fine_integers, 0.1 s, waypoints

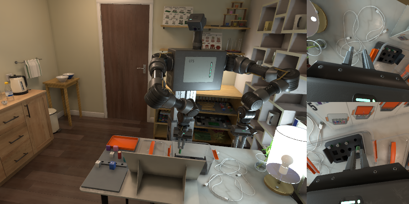R 335 -155 178, 2 -4 -100, -29 -96 4, 13. L 448 158 233, 8 -5 -100, -23 -97 3, 26. Base. Camera 1248 -516 838, -92 18 -36, 18 98 3
33485,-15542,17811,30663,-4595,440,1317,44843,15837,23283,30790,-3534,1336,2616,0,0,0

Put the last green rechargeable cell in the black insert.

33963,-14296,12586,30001,-4373,1699,0,44830,15791,23333,30758,-3627,1293,2616,1,-6,-1
